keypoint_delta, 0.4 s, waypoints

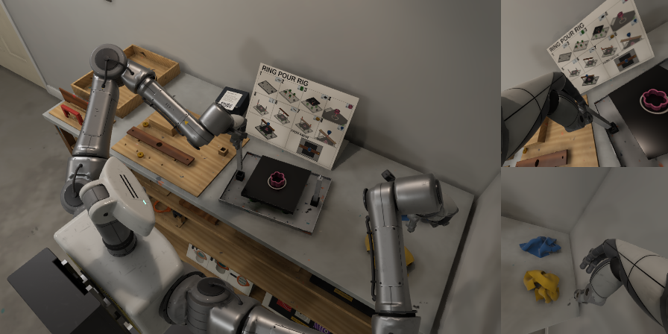R 423 800 485, 0 100 0, 92 0 40, 46, tips 14 20 134, 25 82 135, 6 82 135, -11 43 71. L -45 941 892, 1 100 0, -37 0 -93, 2, tips 16 -37 134, 17 -63 135, 7 -48 68, -11 -46 60. Base. Camera 2002, 0 77 64, 100 0 0

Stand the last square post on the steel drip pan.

R499500500496499499505499503t500500500i500499501m500500500r500500500 L501511497502501503499501494t504467485i507532484m500500500r500500500 B500500499
